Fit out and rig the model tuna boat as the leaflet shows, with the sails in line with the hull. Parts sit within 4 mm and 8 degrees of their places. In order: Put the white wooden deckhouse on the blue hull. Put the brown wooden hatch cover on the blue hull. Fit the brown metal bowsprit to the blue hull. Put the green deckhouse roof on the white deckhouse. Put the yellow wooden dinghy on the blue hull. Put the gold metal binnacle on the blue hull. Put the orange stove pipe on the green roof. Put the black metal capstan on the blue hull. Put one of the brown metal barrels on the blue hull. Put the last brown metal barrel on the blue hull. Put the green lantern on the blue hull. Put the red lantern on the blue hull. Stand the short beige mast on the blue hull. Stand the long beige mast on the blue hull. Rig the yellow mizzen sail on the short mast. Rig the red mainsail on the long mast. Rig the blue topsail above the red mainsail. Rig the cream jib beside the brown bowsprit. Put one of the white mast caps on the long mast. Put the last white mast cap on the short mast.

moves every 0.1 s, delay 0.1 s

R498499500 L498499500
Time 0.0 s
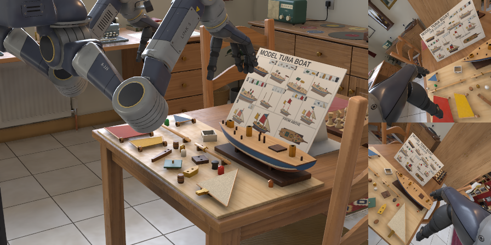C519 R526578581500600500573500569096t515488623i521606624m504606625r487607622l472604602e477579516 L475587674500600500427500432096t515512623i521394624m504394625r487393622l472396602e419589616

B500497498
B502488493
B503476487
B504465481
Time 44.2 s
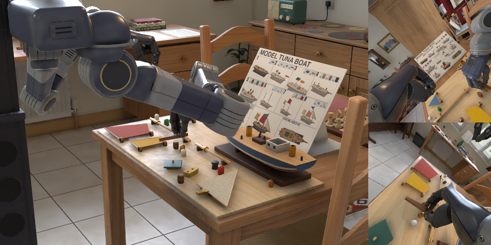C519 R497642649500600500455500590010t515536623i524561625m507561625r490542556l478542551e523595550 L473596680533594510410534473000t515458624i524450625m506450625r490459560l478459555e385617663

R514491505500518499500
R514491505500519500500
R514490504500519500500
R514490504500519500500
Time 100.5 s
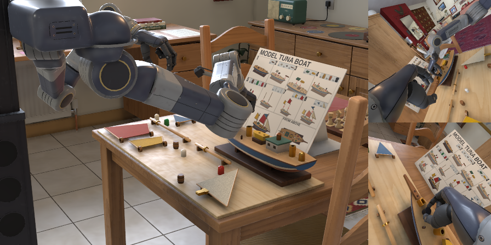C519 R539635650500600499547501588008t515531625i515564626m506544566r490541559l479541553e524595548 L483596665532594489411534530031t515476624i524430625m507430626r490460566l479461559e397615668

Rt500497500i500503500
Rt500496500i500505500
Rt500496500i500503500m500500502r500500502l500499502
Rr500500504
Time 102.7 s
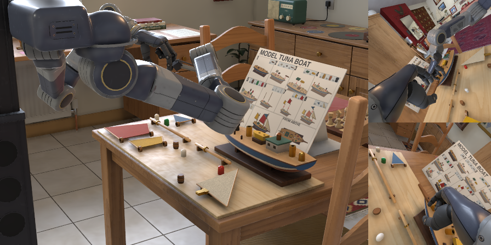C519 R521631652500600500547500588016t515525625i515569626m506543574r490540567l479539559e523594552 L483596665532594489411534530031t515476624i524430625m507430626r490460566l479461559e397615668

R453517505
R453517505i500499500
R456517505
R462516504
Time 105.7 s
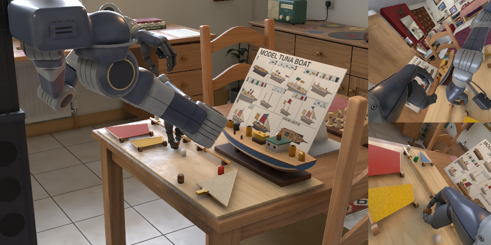C519 R492654657500600500548500588006t515531624i516561626m507543570r490540562l479539556e511606560 L483596665532594489411534530031t515476624i524430625m507430626r490460566l479461559e397615668

R500498499m500500497r500501498l500501498
R500489498
R502478498500499500500
R511470496500497499500e512486498
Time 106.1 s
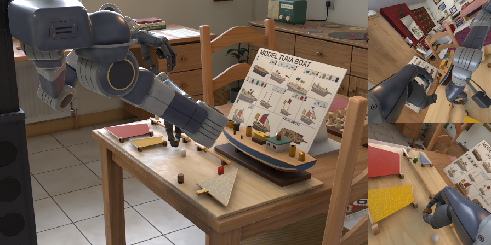C519 R492651656500600500547500588006t515532624i516561626m507544567r490541560l479541553e511605560 L483596665532594489411534530031t515476624i524430625m507430626r490460566l479461559e397615668

R520466493500495500500e517483492
R527463491500493500500e518483488
R530462491500492500500e518482487
R531461491500491500500
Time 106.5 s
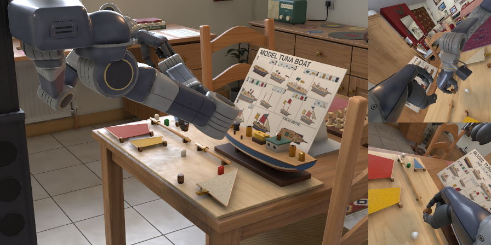C519 R502636654500600500540499592006t515532624i516561626m507544567r490541559l479541553e518599557 L483596665532594489411534530031t515476624i524430625m507430626r490460566l479461559e397615668

R531460490500491500500
R532462490500492500500
R535466489500491500500
R540474488500490500500
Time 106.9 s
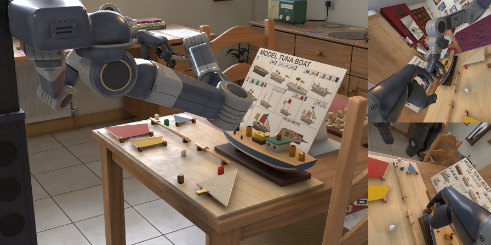C519 R516620650501600500527500596006t515532624i516561626m507544567r490541559l479541553e525591551 L483596665532594489411534530031t515476624i524430625m507430626r490460566l479461559e397615668

R544484487500490500500
R546498486500490500500e506496486
R546510486500490500500e504499488
R545518487500491500500
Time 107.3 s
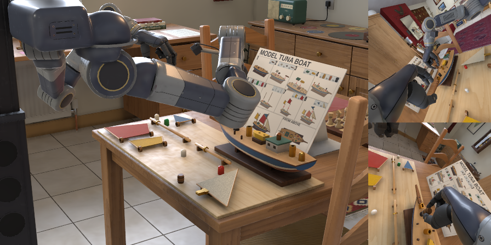C519 R535615645500600500512500599006t515532624i516561626m507544567r490541559l479541553e528587545 L483596665532594489411534530031t515476624i524430625m507430626r490460566l479461559e397615668

R542523487500492500500
R538523488501492500500
R533522490501493499500
R520520493500496499500
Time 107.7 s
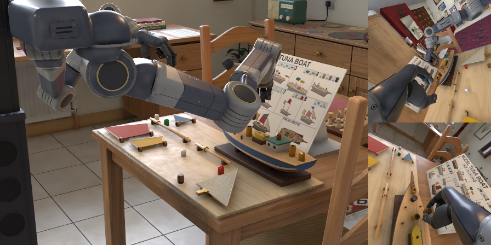C519 R553625640500600500500500600006t515532624i516561626m507544567r490541559l479541553e528589543 L483596665532594489411534530031t515476624i524430625m507430626r490460566l479461559e397615668

R508516496
R502509498
R500503499
hold
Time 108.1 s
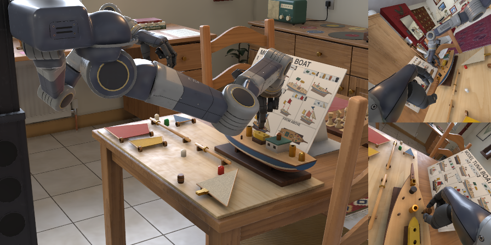C519 R557631639500600500498500600006t515532624i516561626m507544567r490541559l479541553e527591544 L483596665532594489411534530031t515476624i524430625m507430626r490460566l479461559e397615668

R499499499500499500500
R499499499
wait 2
R499501499
R499503499
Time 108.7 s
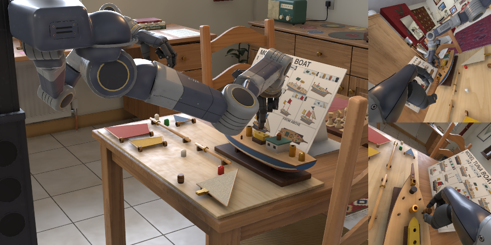C519 R557631639500600500497500600006t515532624i516561626m507544567r490541559l479541553e527591544 L483596665532594489411534530031t515476624i524430625m507430626r490460566l479461559e397615668

R499504499
R499504499
R499504499
R499503499
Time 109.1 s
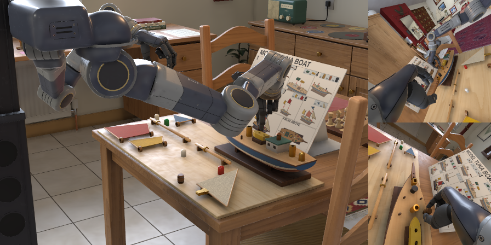C519 R557633639500600500497500600006t515532624i516561626m507544567r490541559l479541553e527592544 L483596665532594489411534530031t515476624i524430625m507430626r490460566l479461559e397615668

hold
hold
hold
R499503498
R499506499t501504500i501495499
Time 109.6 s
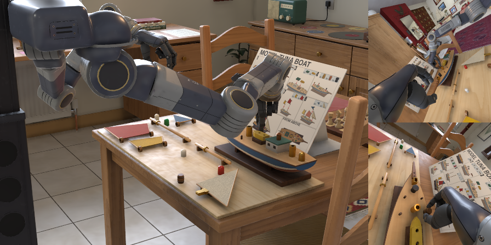C519 R557634639500600500497500600006t515532624i516561626m507544567r490541559l479541553e526593544 L483596665532594489411534530031t515476624i524430625m507430626r490460566l479461559e397615668

R500505499t500501500i500498500
Rt500499500i500501500
Rt500498500i500502500
Rt500497500i500504500
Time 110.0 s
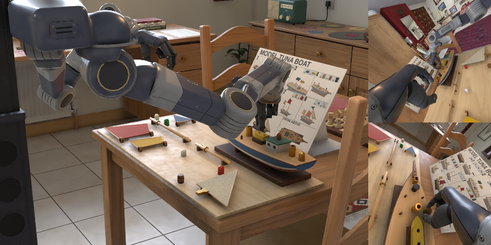C519 R557636639500600500497500600008t515530624i516562626m507543567r490541559l479541553e526594544 L483596665532594489411534530031t515476624i524430625m507430626r490460566l479461559e397615668

Rt500496500i499504500
Rt500498500i499505500m500500502r500500501l500499501
Rm500499503r500500502l500500502
Ri500501500m500499504l500500503
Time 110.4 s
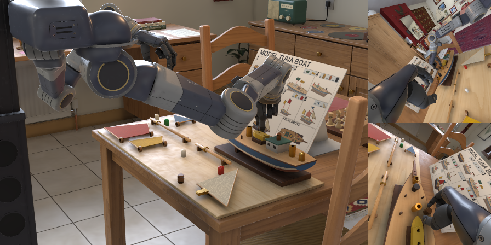C519 R557636639500600500497500600013t515527624i515567626m507543568r490541560l478540554e526594544 L483596665532594489411534530031t515476624i524430625m507430626r490460566l479461559e397615668

Rt500499500m500499503r500500502l500500503
Rr500500502
Rm500500502r500500502l500500502
Rr500500502
Rm499501502r500500502
Rr500500502l501499501
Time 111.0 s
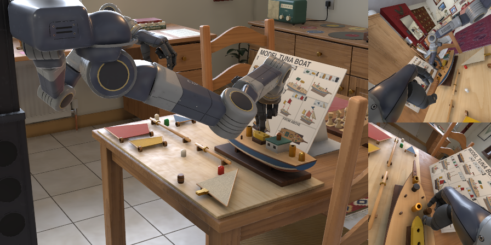C519 R557636639500600500497500600014t515526624i515568626m507542572r490541564l478540558e526594544 L483596665532594489411534530031t515476624i524430625m507430626r490460566l479461559e397615668

R499498499
R499492499m500501501r500499501
R499484499l500499501
R499478498e505488499
R496476496
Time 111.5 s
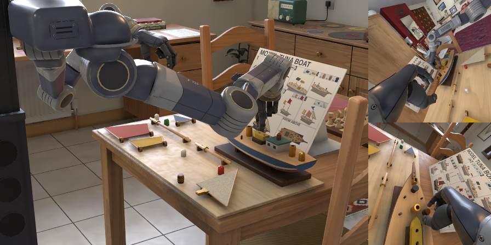C519 R557633639500600500497500600014t515526624i515568626m506543574r490540566l479539559e526592544 L483596665532594489411534530031t515476624i524430625m507430626r490460566l479461559e397615668

R483482489500502500500
R470490481500504500500
R461499473500505500500
R458505469500505500500e495520464
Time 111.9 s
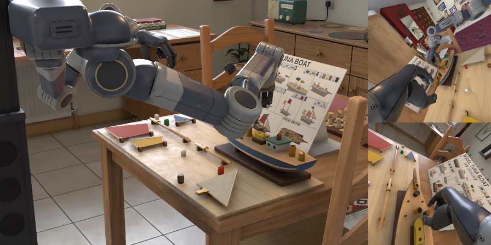C519 R550625635501600500500500600014t515526624i515568626m506544574r490540566l478539560e528592537 L483596665532594489411534530031t515476624i524430625m507430626r490460566l479461559e397615668

R458510468500505501500e492521465
R459512467500505501500i500500499e488522467
R459514467499505501500
R460514466499505500500
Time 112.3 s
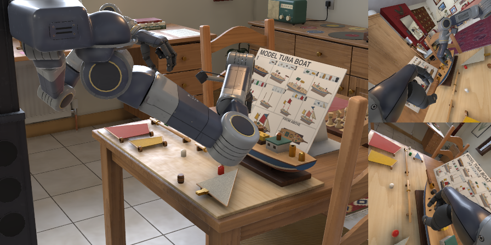C519 R532629621501600501508499600014t515526624i516567626m506544574r490540566l478539560e524602521 L483596665532594489411534530031t515476624i524430625m507430626r490460566l479461559e397615668

R460514466499505500500
R460513467499504500500t500499500i499501500e475522473
R460513467499504501500e472521473
R460514467499505501500e468521473
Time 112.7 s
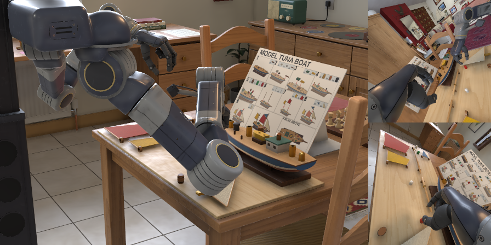C519 R515635607501600500515500599015t515526624i515568625m506544574r490540566l478539560e514613508 L483596665532594489411534530031t515476624i524430625m507430626r490460566l479461559e397615668

R462514469500505500500e467518474
R467513473500504500500
R480515484
R492517493
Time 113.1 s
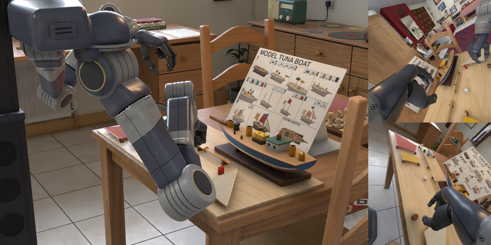C519 R499641594501600501523499597016t515525624i515568625m506544574r490540566l478539560e499621496 L483596665532594489411534530031t515476624i524430625m507430626r490460566l479461559e397615668

R498512498
R499504499
hold
hold
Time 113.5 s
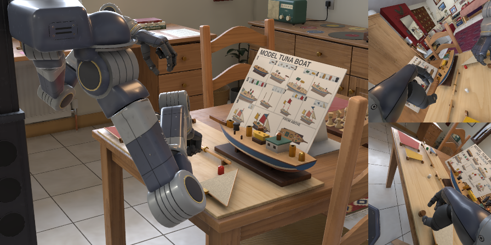C519 R497646592500600500523500597016t515525624i515568625m506544574r490540566l478539560e496622493 L483596665532594489411534530031t515476624i524430625m507430626r490460566l479461559e397615668

R499505499
R500510498t500501500i500501500
R500512498499501500500t500505499i500497500m500500499r500500499l501501499
R499512499t500502500i500498500m500500501r500501500l501500500
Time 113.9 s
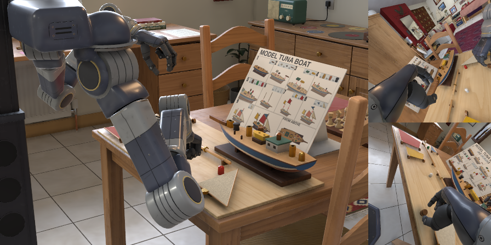C519 R497649592500600500523500597015t515526624i515568625m506544574r490540566l478539560e495622492 L483596665532594489411534530031t515476624i524430625m507430626r490460566l479461559e397615668

R499512499500500500500t500503500m500499500
R500511499t500505499i500496499m500500497r500501498l500500498
R500506499t500501500i500499500m500501500r500499500l500500499
Rt500503499i500496499m500500499r500500498l500500498
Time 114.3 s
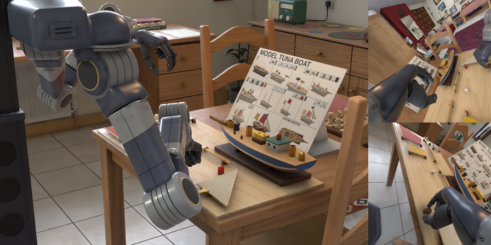C519 R497654592500600499523501597008t515531624i515565625m506543572r490541565l479539559e494622491 L483596665532594489411534530031t515476624i524430625m507430626r490460566l479461559e397615668

R499500499t500497501i500502501m500500502r500500501l500500501
Rt500502501i500498501r500500501
hold
Rt500505500i500495500
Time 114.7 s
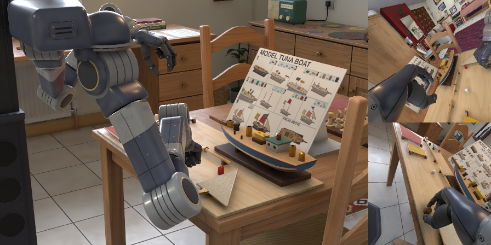C519 R496654592500600499523501597008t515531625i515565626m506543574r490540566l479539559e493622491 L483596665532594489411534530031t515476624i524430625m507430626r490460566l479461559e397615668

Rt500506500i500498500
Rt500503499i500496499
Rt500506498i501492498m500500498r500500498l500500498
Rm500500497r500500497
Rt500507498i501492498m500500497r500500497l501500497
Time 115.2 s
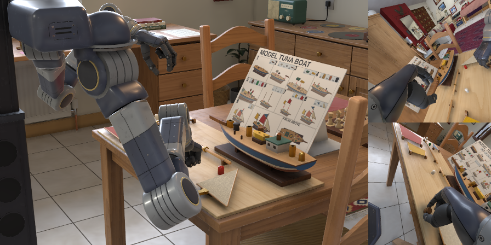C519 R496654592500600499523501597005t515533625i515562626m506544573r490540565l478539558e493622491 L483596665532594489411534530031t515476624i524430625m507430626r490460566l479461559e397615668

Rm500500497r500500497
Rt501507498m500500497r500500497l501501498
hold
R500494500m500500497r500501498l500501498
R501485501
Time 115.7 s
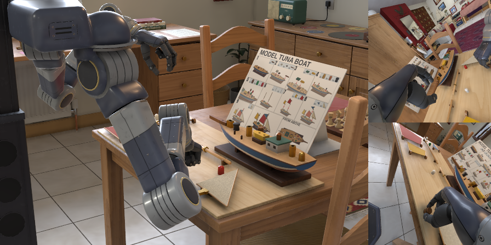C519 R496654592500600499523501597005t515533624i515562626m507544569r490540561l479540555e493622491 L483596665532594489411534530031t515476624i524430625m507430626r490460566l479461559e397615668

R507480506500499500500
R518480514500497500500
R528482522500495500500
R533484527500494500500
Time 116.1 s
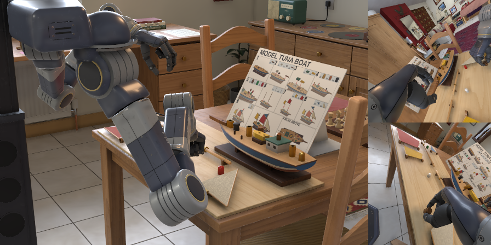C519 R501647595500600499521501598005t515533624i515562626m507544567r491541560l479540554e498622496 L483596665532594489411534530031t515476624i524430625m507430626r490460566l479461559e397615668

R535484529500494500500
R535483529501494500500e534476526
R535482528501494499500e531474525
R536483528501495499500e526476526
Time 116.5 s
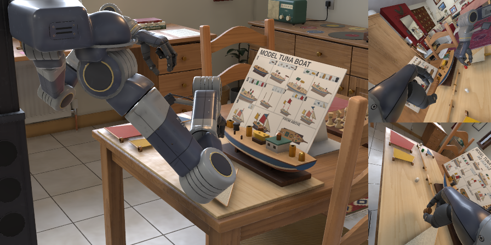C519 R516640608499600499512501599005t515533624i515562626m507544567r491541560l479540554e513614509 L483596665532594489411534530031t515476624i524430625m507430626r490460566l479461559e397615668

R535484529501495500500e522477528
R535483529501494500500e519476529
R534483527501494500500e516477529
R531485524501495499500e512479528
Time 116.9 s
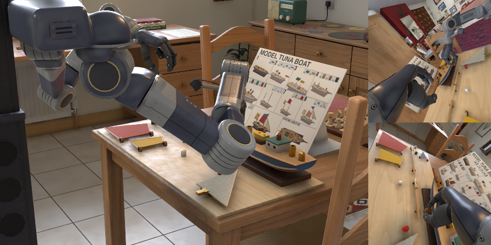C519 R531633621500600499503501600005t515533624i515562626m507544567r491541560l479540554e524603521 L483596665532594489411534530031t515476624i524430625m507430626r490460566l479461559e397615668

R523493518501496499500
R512504509
R504509502
hold
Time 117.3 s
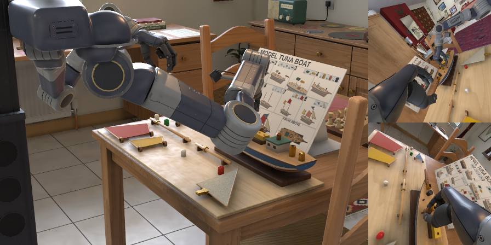C519 R542630629500600499497501600005t515533624i515562626m507544567r491541560l479540554e527597530 L483596665532594489411534530031t515476624i524430625m507430626r490460566l479461559e397615668

hold
hold
R498501499
R498503499
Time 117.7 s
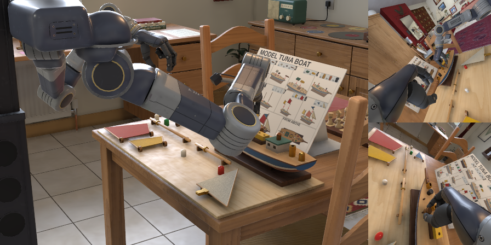C519 R542631629500600500497500600005t515533624i515562626m507544567r491541560l479540554e526598530 L483596665532594489411534530031t515476624i524430625m507430626r490460566l479461559e397615668

R498503499
R499503499
R499503499
R500503499
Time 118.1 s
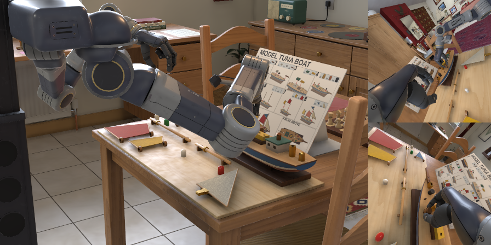C519 R541633629500600500497500600005t515533624i515562626m507544567r491541560l479540554e526599530 L483596665532594489411534530031t515476624i524430625m507430626r490460566l479461559e397615668

R500502499
hold
hold
hold
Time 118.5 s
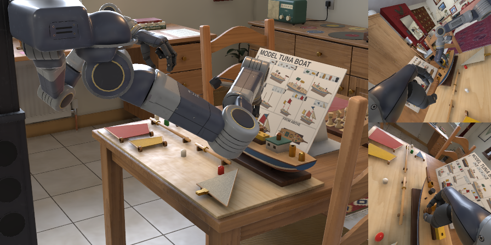C519 R542634629500600500497500600005t515533624i515562626m507544567r491541560l479540554e526600530 L483596665532594489411534530031t515476624i524430625m507430626r490460566l479461559e397615668

R499503499
R499506499t501505499i501495499
R499505499t500502500i500498500
Rt500499500i500501500
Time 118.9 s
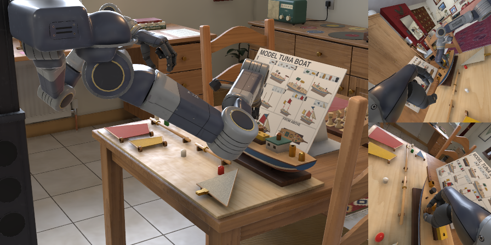C519 R541636629500600500497500600005t515532625i515562626m507544567r491541560l479540554e525600530 L483596665532594489411534530031t515476624i524430625m507430626r490460566l479461559e397615668

Rt500498500i500502500
Rt500497500i500503500
Rt500496500i499504500
Rt500496500i499504500m500500502r500500502l500500502
Ri500502499r500500503
